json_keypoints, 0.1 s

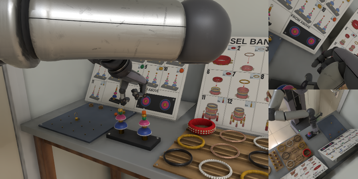R 485 -161 902, 6 12 -99, 86 -51 -1, 9, tips 15 24 90, 15 55 92, 5 36 62, -8 34 55. Base. Camera -114 -461 1143, 86 42 -29, 43 -90 -3
{"arm": {"points": [477.2, -175.2, 1020.5, 472.1, -153.2, 901.7, 497.4, -168.2, 901.5], "thumb": [14.9, 23.6, 90.1], "index": [14.8, 54.8, 91.8], "middle": [5.2, 36.4, 61.8], "ring": [-8.2, 33.9, 55.2]}, "base": [0.0, 0.0, 0.000]}

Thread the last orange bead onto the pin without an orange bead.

{"arm": {"points": [496.8, -141.8, 1013.3, 496.6, -119.6, 894.5, 518.2, -139.8, 894.3], "thumb": [15.0, 23.2, 90.0], "index": [15.1, 55.0, 91.8], "middle": [4.7, 36.4, 61.6], "ring": [-8.2, 33.6, 55.1]}, "base": [0.1, -0.2, 0.000]}
